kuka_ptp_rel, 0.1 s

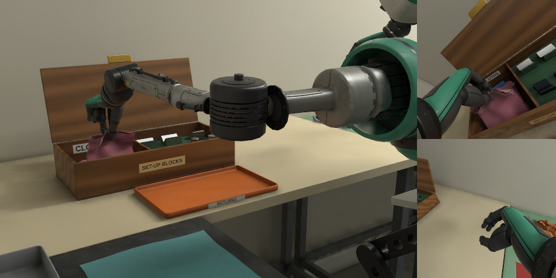R joints 117 80 -86 119 97 -60 52, 495 -210 242, 0 51 -86, 100 0 0, 18, tips 15 31 124, 24 63 125, 6 63 125, -10 41 66, -21 39 60. L joints 80 87 -66 79 97 -41 -11, 581 570 136, 28 0 -96, -96 -1 -28, 0, tips 15 -37 126, 25 -52 126, 6 -51 127, -10 -43 56, -22 -42 51. Torso joints 204. Base. Camera -514 946 434, 82 -50 -27, -52 -85 -1

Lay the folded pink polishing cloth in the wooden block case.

R: GRIP(18.1)
L: PTP_REL {A1 0.04, A2 -0.56, A3 0.11, A4 -0.65, A5 -0.12, A6 -0.12, A7 -0.19}
